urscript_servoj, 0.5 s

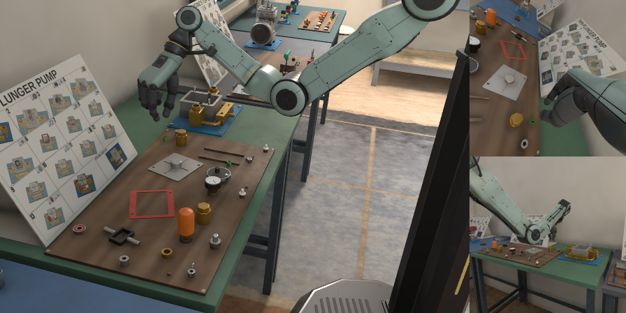R joints 25 38 83 36 -105 -59, 684 -147 902, 0 0 -100, 67 74 0, 4, tips 19 39 148, 21 73 150, 7 52 90, -14 48 80. Torso joints 575. Base. Camera 496 1088 1458, -1 -88 -48, -100 -1 6
servoj([0.4375, 0.6590, 1.4431, 0.6355, -1.8289, -1.0244])
rq_move(245)
set_thumb([0.019, 0.039, 0.148])
set_index([0.021, 0.073, 0.150])
set_middle([0.007, 0.052, 0.090])
set_ring([-0.014, 0.048, 0.080])
set_torso([0.575])
set_base([0.000, 0.000, 0.0000])

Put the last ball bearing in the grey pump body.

servoj([0.1716, 0.5727, 1.5764, 0.4304, -1.6445, -0.6222])
set_index([0.021, 0.074, 0.150])
set_base([0.000, 0.000, 0.0001])
